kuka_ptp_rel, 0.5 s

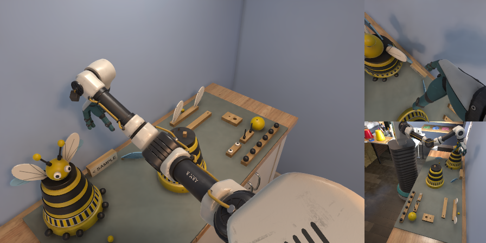R joints 55 54 61 34 -105 4, 429 -653 306, -25 18 -95, 81 -49 -31, 96, tips 15 -12 123, 23 106 124, 6 106 126, -10 40 70, -21 39 61. Torso joints 443. Base. Camera 125 81 928, 1 -77 -63, -100 -1 -1

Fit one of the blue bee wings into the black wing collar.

PTP_REL {A1 -9.01, A2 4.03, A3 0.40, A4 3.94, A5 8.04, A6 7.52}
GRIP(65.5)
SET_thumb({thumb_x 0.1, thumb_y 20.2, thumb_z 1.2})
SET_index({index_x 0.8, index_y -22.4, index_z 1.1})
SET_middle({middle_x -0.3, middle_y -21.8, middle_z -0.4})
SET_ring({ring_x 0.1, ring_y 0.0, ring_z -3.6})
SET_little({little_x -0.2, little_y 0.6, little_z -1.4})
